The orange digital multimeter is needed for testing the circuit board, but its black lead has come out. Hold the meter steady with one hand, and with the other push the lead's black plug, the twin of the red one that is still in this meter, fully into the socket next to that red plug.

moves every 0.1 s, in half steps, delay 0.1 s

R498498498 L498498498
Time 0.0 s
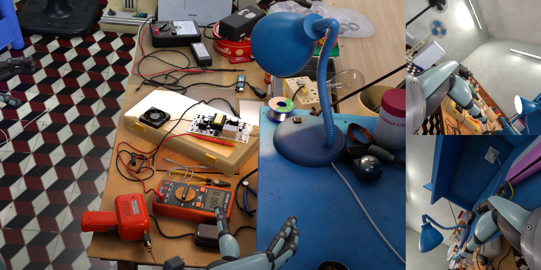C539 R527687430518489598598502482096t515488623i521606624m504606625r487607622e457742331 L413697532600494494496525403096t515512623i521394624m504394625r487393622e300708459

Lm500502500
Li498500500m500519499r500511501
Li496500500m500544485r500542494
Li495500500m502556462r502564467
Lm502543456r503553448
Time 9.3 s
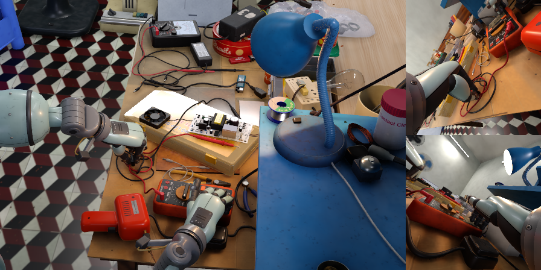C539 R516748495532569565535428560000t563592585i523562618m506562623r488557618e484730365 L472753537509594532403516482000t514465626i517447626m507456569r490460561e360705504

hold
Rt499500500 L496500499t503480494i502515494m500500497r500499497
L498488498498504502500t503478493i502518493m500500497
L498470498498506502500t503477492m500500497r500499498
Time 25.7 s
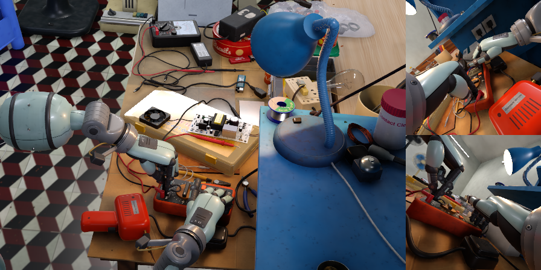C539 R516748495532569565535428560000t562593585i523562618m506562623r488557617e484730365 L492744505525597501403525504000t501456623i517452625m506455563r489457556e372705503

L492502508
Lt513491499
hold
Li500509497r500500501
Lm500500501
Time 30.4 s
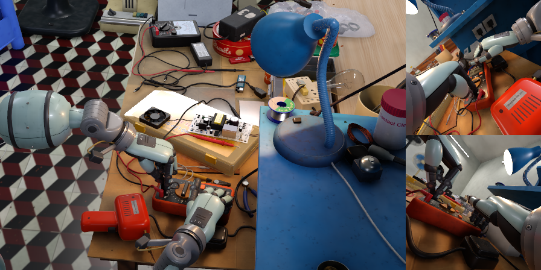C539 R516748495532569565535428560000t562593585i523562618m506562623r488557617e484730365 L491744506525597501403525504000t503457624i518450625m507455564r490458557e371704504

L495502503t511517501i498483500m500501509r500502507
L496500501t508515499i497484499r500501505
Lt505513499i498492500
L496498501t503512500i499498500
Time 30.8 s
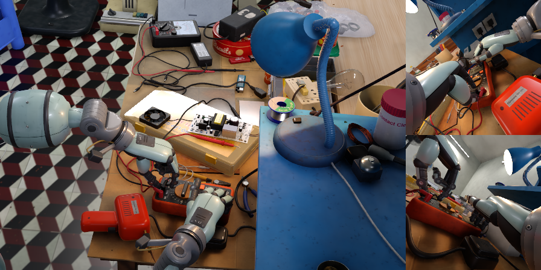C539 R516748495532569565535428560000t562593585i523562618m506562623r488557617e484730365 L490744507524597501403524504011t516470623i515432625m507457573r490460565e371704504

Rr500499500 L496496501t501511500
Rt500499500 L496486501502502500500t500510501
L496478499502506500500t499509501
L491476498504514501500t498506502
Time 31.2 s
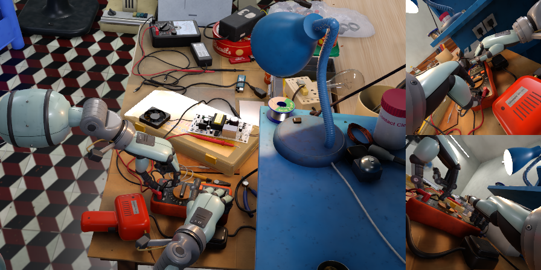C539 R516748495532569565535428560000t562593585i523562618m506562623r487557617e484730365 L490743507525597502403524505020t518479623i515431625m507457574r490460566e371703504

L485480499507520503500t498501501
R502506498 L480492500509526504500t498494501
L478500501509528504500t499493500
Rt500501500 L482502500507522503500t499494500
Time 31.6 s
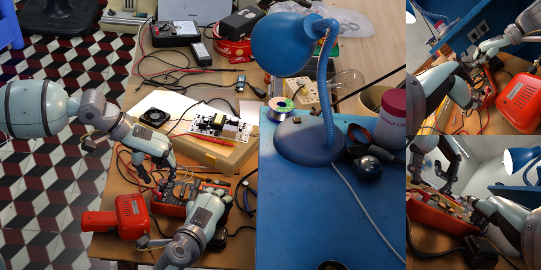C539 R516748495532569565535428560000t562592585i523562618m506562623r487557617e484730365 L487741508523597503405522521021t516480625i515431625m507457574r490460566e369700506

L485502499504514501500
L491502498502508502500
hold
hold
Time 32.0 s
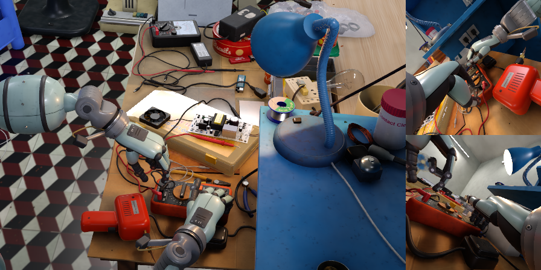C539 R516748495532569565535428560000t562593585i523562618m506562623r487557617e484730365 L484741508522597504407520531017t515475624i515431625m507457574r490460566e368699507

Rt500499500
hold
hold
Rt500500499
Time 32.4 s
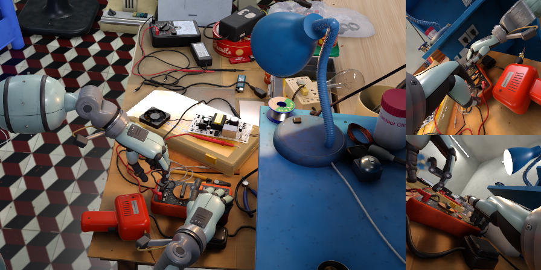C539 R516748495532569565535428560000t562592585i523562618m506563623r487557617e484730365 L485741508522597504407520531017t515475624i515431625m507457574r490460566e369699507

hold
hold
hold
hold
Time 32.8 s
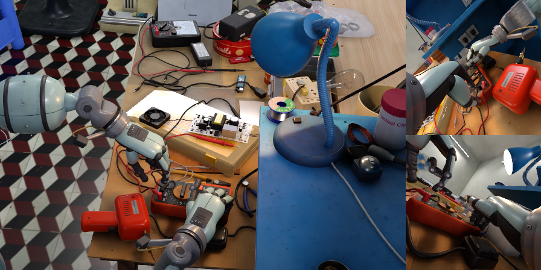C539 R516748495532569565535428560000t562592584i523562618m506563623r487557617e484730365 L485741508522597504407520531017t515475624i515431625m507457574r490460566e369699507

hold
hold
hold
hold
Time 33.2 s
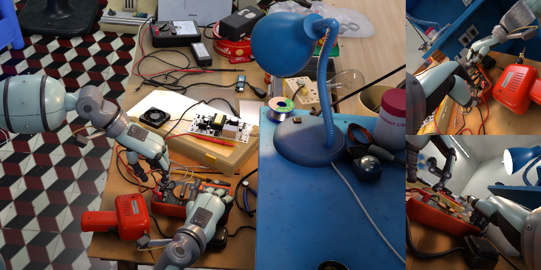C539 R516748495532569565535428560000t562592584i523562618m506563623r487558617e484730365 L485741508522597504407520531017t515475624i515431625m507457574r490460566e369699507

L496500493
Rt499501500 L493502485
L493504485
L493506489
L497506495
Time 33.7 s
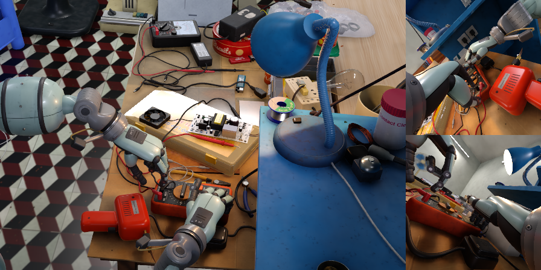C539 R516748495532569565535428560000t561593584i523562618m506563624r487558618e484730365 L484742506522597504407520531017t515475624i515431625m507457574r490460566e367700507

L498508498
L498506502
L498510502
L498510502i500501500
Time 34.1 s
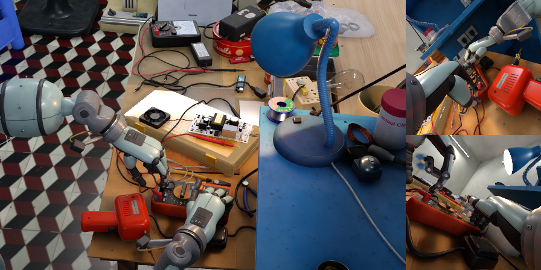C539 R516748495532569565535428560000t561593584i523562618m506563624r487558618e484730365 L484742506523597504407521531017t515475624i515430625m507457574r490460566e367700506

Ri500499499
Li500502500
Rt499500500
hold
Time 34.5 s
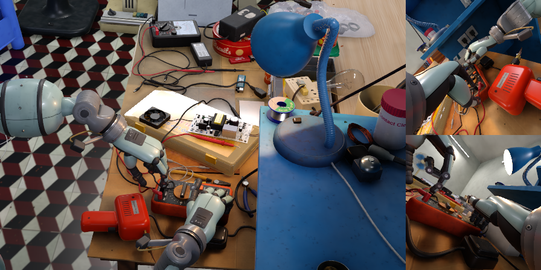C539 R516748495532569565535428560000t561593584i523561617m506563624r487558618e484730365 L484742506523597504407521531017t515475624i515430625m507457574r490460566e367700506

Ri500501500
Rt501500500
Rt502499500
Rt502499501 Li500503500
